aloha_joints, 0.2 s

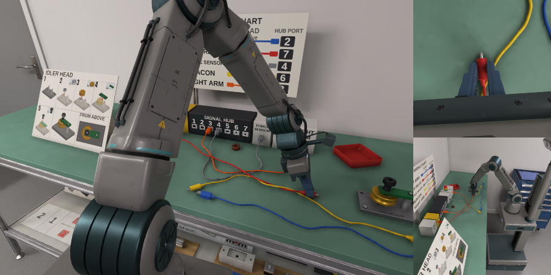R joints -4 36 -35 117 -7 22 73, 467 -277 21, 0 -42 -91, -100 1 -1, 14. Torso joints 481. Base. Camera -127 -187 468, 84 30 -46, 32 -95 -2
[-0.068, 0.624, -0.614, 2.040, -0.122, 0.388, 1.268, 0.12, 0.481, 0.000, 0.000, 0.000]

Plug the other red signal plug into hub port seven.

[-0.069, 0.621, -0.615, 2.040, -0.122, 0.391, 1.267, 0.00, 0.481, 0.000, 0.000, 0.000]
